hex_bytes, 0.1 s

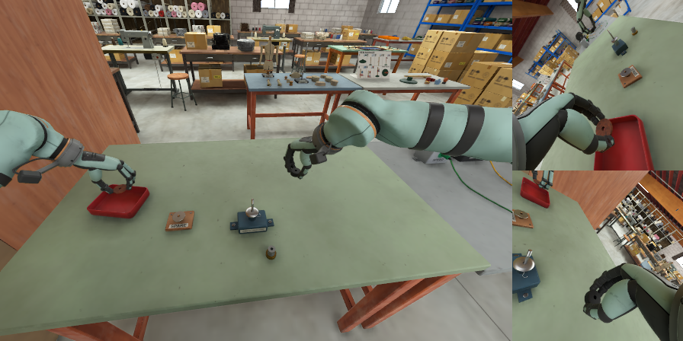R 110 309 374, 0 100 0, -53 0 85, 19, tips 13 24 104, 20 55 105, 5 55 105. L -350 366 362, 1 100 0, -87 1 -48, 28, tips 13 -18 105, 20 -59 105, 6 -59 105. Base. Camera 443, 2 64 77, 100 -3 0

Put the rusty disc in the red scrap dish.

804804800800800800F2E8008008008008008008008008007C584C84B80180180ED5F800800800800800800800800800800800800
